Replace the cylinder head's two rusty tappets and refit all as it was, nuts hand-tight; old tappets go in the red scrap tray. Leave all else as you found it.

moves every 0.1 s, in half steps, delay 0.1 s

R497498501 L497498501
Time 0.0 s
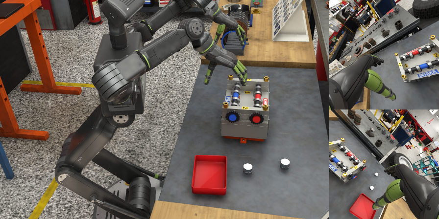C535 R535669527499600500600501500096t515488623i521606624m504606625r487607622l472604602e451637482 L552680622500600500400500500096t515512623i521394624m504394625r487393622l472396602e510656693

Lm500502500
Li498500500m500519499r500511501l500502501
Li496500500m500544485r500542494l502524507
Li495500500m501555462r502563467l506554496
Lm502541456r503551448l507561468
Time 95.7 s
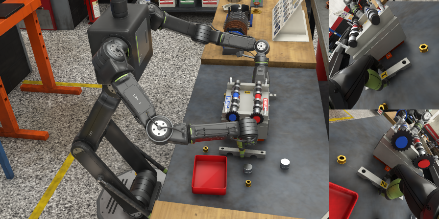C535 R555754534500600501523499597011t516528625i516563626m507545562r490543556l478542551e479703509 L588753631503600499522500597012t514473624i516437625m507455563r490457556l478459551e528696685

Rt500495500i499507500m500499504l500499503 Lt500502500m499501507r500501503l500501503
Rt500496499i499506499m500499509r500498507l501498505 Lm499501509r500502507l501502506
R497496501m500499507r500499503l500500503 L497494501t500499500r500501504l500501503
R497478501t499499500i499500500m500500506r500500502l500501503e503488493 L497478501m500500505r500500504e505488508
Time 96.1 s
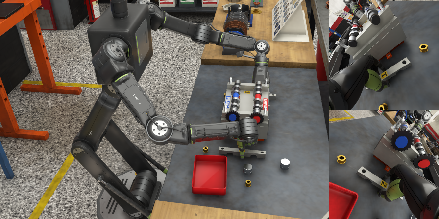C535 R555754534500600501523499597019t515523624i515571625m507543571r490541562l478540556e479703509 L588753631503600500522500597016t514475624i515431625m506457571r490459562l478460556e528696685

R497452501500502500500t500502500i500497500r500500502l500500502 L497454501500496500500i500501500m500500502r500500502l500500502
R499420502504516501500m500501502 L496422499497484501500m500500502r500500502
R498396506507532503500t500501500i500499500r500499504l501498503 L494400498493468506500t500502500i500498500
R497384514511550504500t500499500i500501500r500500502l501500501 L490390494491448512500r500500501l501500502
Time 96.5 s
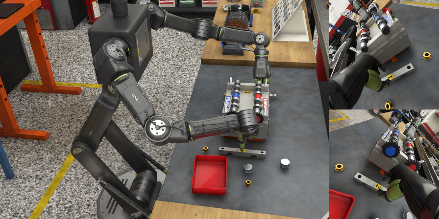C535 R555739535499600504534497594017t515524624i515569625m507544574r490540564l478540558e476699504 L587738631501600498510502599015t514475624i515431625m506457574r490459564l478460558e527692692

R497386525514566508500r500500502l501500501 L482390485490432515500r500501501
R496400537516578508500 L473406475487422516500t501501500
R496418548516584508500 L464426467487418516500r500501501
R496438561518584509500 L457448457487420516500e478508528
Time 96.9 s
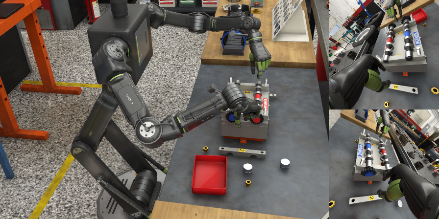C535 R554718542499599515578492562018t515523624i515570625m507544574r490540566l479540559e470697498 L582719625494599488456508590018t515476624i515430625m506457574r490460566l479460559e523690704

R496452571518582509500 L449462448485422516500e481540495
R494468588517580511500 L440476438486422518500e481570460
R492480604517578511500 L431488430486420518500e489570440
R495494607515568506500 L430494427489432513500e496554432
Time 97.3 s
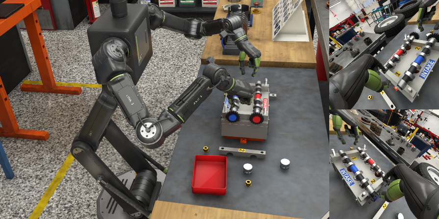C535 R553710561503596527600494507018t515523624i515570625m507544574r490540566l479540559e474701504 L570713612493596474414507550018t515476624i515430625m506457574r490460566l479460559e519701698

R495512597511550504500 L433502431492450510500e502540428
R495528567507532503500 L446508445495468507500
R497534531504518501500 L465512463499482504500
R498524510 L481508482499492502500
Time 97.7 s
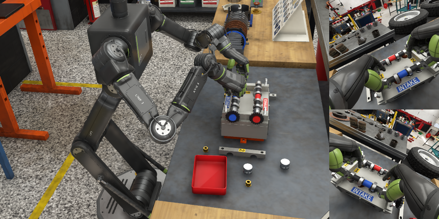C535 R553715576509595531598497480018t515523624i515570625m507544574r490540566l479540559e480708515 L559715600497595469403505524018t515476624i515430625m506457574r490460566l479460559e519708686

L491502495
hold
hold
hold
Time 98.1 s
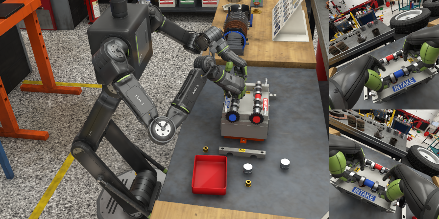C535 R553717576509595531598497480018t515523624i515570625m507544574r490540566l479540559e479708515 L558716599496595469403504524018t515476624i515430625m506457574r490460566l479460559e519708686

hold
hold
R498498499 L500500500
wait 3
R496518500 L497516503
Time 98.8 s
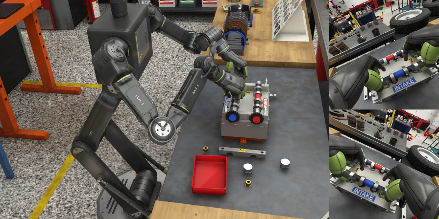C535 R553717576509595531598497480018t515523624i515570625m507544574r490540566l479540559e479708515 L559716599496595469403504524018t515476624i515430625m506457574r490460566l479460559e519708686

R496536500 L497532503
R496538500500502500500 L497536503499500502500
R497530501t500505500i500495500 L497530501t500494500i500506500
R497520501t500511500i501489500 L499522502t500494499i501507499
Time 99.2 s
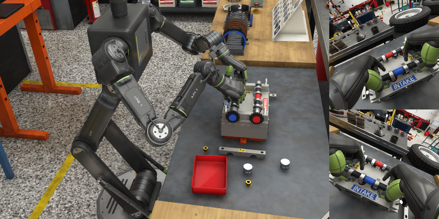C535 R552723576509595531598497479018t515523624i515570625m507544574r490540566l479540559e476711516 L558722599496595468403504524018t515476624i515430625m506457574r490460566l479460559e515711688

R497512501t500503500i500496500 L499512502t502476493i504524493m500500498r500499498l500500498
R498504499t501515496i502486496m500500499r500500499l500500499 L498504499t500496500i500505500m500499500r500499500l500501500
Rt504532485i506469484m500500497r500500497l500500497 Lt500498500i500503500
Rt507548470i510455468 Lt502475490i503524489m500500499r500500499l500500499
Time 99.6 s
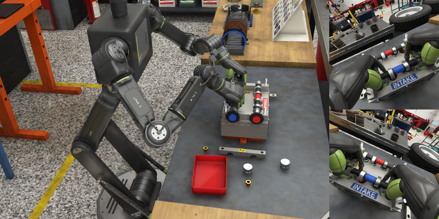C535 R552726576509595531598497479006t515532623i516562625m507544574r490540566l479540559e475712516 L559725600496595468403504524008t515470624i516437625m506457574r490459565l479461559e515712688

Rt508548467i511454465m500500497r500500497 Lt506456475i509542473m500500497r500500497l501500497
Rt508548467i512454465m500500497r500500497l501501498 Lt508450466i509547463
Rt508547468m500500497l501501498 Li506547464m500500497r500500497l501499497
Rt508545470i512451465m500500497r500500497l501501498 Lt508451467i510549463m500500497r500500497
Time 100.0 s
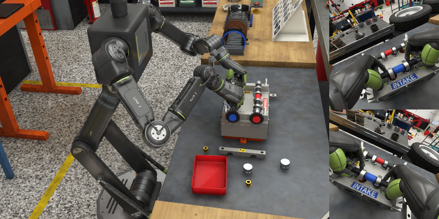C535 R552727576509595531598498479001t516537622i515563624m507544570r490540562l479540556e474712516 L558725599495595468403503524004t515465622i516437624m506456571r490459563l479461556e514712688

Rt507543471i512450464m500500497r500500497l500500498 L500496500t509454469m500500497l500500498
Lt509456470i512553462m500500497r500500497l500500498
Rm500500497r500501497l500500498
Lm500500497r500499497l500499498
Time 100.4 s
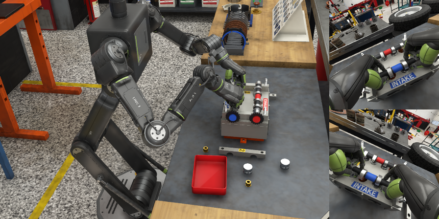C535 R551727576509595531598498479001t516538622i515563624m507544565r490541558l479541553e474712516 L558725599495595468403503524003t514463622i516434624m506456567r490459559l479460553e514712688

Rm500500497l500501498
R504484500 L504488500m500500497
R504468500m500501498r500501499 L504472501m500499498r499499499l500499499
R503448499 L502452501
R497426501 L495434502
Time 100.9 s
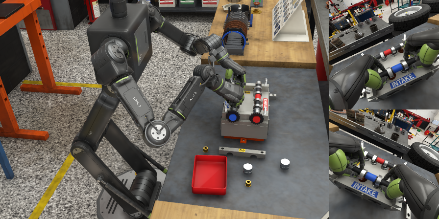C535 R552724576509595531598498479001t516539621i515564624m507545563r490541556l478541551e477711516 L558722599495595468403503524002t514461621i515433624m506456563r490458557l478459552e516711687

R472426506500500500500t507540473i513446461r499502499 L471432508499498502500t509460473i514556460r500499499
R441430514499500502500t507537474i514445460 L440438515499500504500
R417456519498500506500 L417466521500500506500t508463475m500500499e499498508
R406492521499500508500 L407502524499500508500e482512519
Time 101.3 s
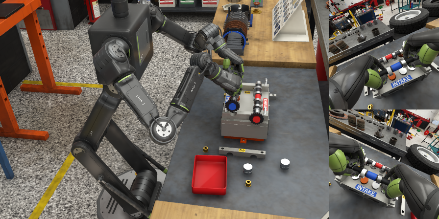C535 R545711578508595530598499479000t516543620i515568624m507545562r490543556l478542551e480708516 L550710601494594467403502524001t515458620i515429624m506455563r490457556l478459551e519708686

R412532522500500511500t506535476 L414540522500500511500
R427560517499500513500 L428568519500500511500
R446578513498500512500e449530493 L445586515499500513500
R462590509498500510500e442528488 L461598511499500513500
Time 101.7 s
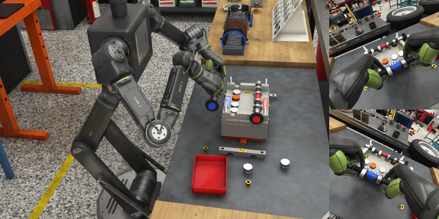C535 R527721582499596530597507479000t516543620i515568624m507545562r490543556l478542551e471715516 L533720605487593467403495524001t515458620i515430624m506455562r490457556l478459551e508715694

R476594506499500508500e444524489 L476602506501500509500
R486596503500500506500e446522494 L488604504500500506500
R491586501500500504500e454518497 L492592503500500504500
R496568500e466512500 L495574502501500503500
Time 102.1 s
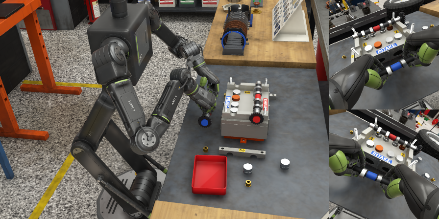C535 R522743583493596529597513479000t516543620i515568624m507545562r490543556l478542551e460719515 L528743606480592466404488524001t515458620i514429624m506455562r490457556l478459551e496720700

R498546499e479506498 L499550502t507464476
R498526499e487504499 L499532502500500500500
R500516500t502519490i506466486e494502500 L499518502t503480490i506535487
Rt499500500i500499500 L499506502t501500500i500501500
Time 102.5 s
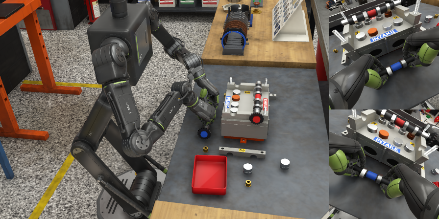C535 R522753583492595529597514479000t516543620i515568624m507545562r490543556l478542551e456721514 L528753606479592467404487524001t515458620i515430624m506455562r490457556l478459551e493721701

R498500499t500498500i500503500 L497504501t500502500i499497500
Rt500498499i499507500 Lt500501499i499494500
Rt501498499i500505500
Ri500503500
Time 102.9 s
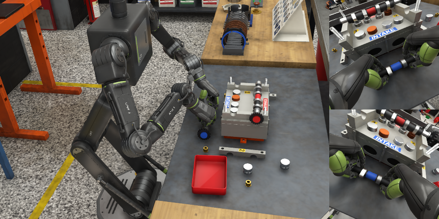C535 R522753583493595529597513479004t515539620i515571624m507545562r490543556l478542551e456721514 L528754606480592467404487524005t515461621i515428624m506455562r490457556l478459551e493721701

Ri500499500
Ri500495500 Li499497500
Ri500494500
R497500501 L498500499
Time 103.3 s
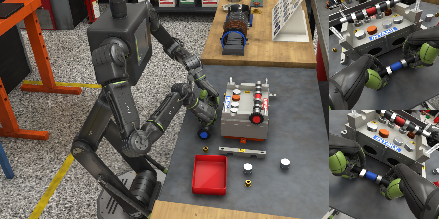C535 R522753583493595529597513479004t516538620i515570624m507545562r490543556l478542551e456721514 L528754606480592467404487524006t515462620i515427624m506455562r490457556l478459551e493721701

R497500501i500497500 Li499497501
Li499496501
Ri500497499
hold
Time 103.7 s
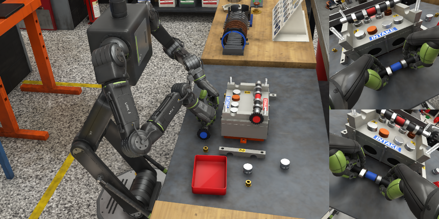C535 R522753583493595529597513479004t516538620i515568625m507545562r490543556l478542551e456721514 L528754606480592467404488524006t515462620i514427624m506455562r490457556l478459551e493721701

R498494499 Li500496501
R498472499t500501500 Li500495501
R502440501498498499500t500490502i500503500m500499502r500499502l500499501
R514402508493492495500t499482503i500504500m500498507r500498504l500499504
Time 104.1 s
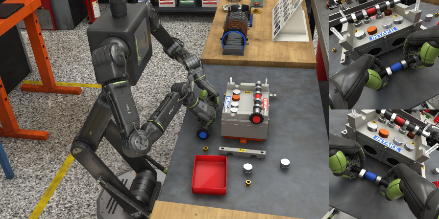C535 R522750583493596529597513479005t515537621i515569624m507545562r490543556l478542551e459720514 L528754606480592467404488524007t515463621i514427624m506455562r490457556l478459551e493721701

R530380512486484492500t499482503i500507501m500499508r501497505l500499503 L500502500
R561386524477472489500t500489502m499499507r500499506l501499505e619452529 Li499495500
R592408534471464487500m499500505e625438538
R613438540473464487500m500500504r500500504l500500503e609440545
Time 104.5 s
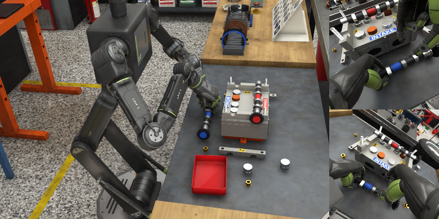C535 R532727587497599516600504493025t515519624i515575625m506543571r490541562l478540556e481711520 L528753606480592467404488524007t515462621i514426624m506455562r490457556l478459551e493721701

R615466541479472488500l500500502e583450545
R591488531487482490500r500500502
R561502520493490495500
R529506509r500500501l501500501
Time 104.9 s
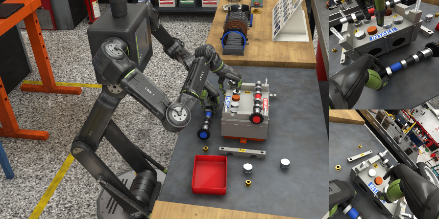C535 R554721594502600501599498511026t515518624i515575625m507543574r490541565l478540558e495702529 L528754606480592467404488524007t515462620i514426624m506455562r490457556l478459551e493721701

Ri500501500
R498500499l500499501
hold
hold
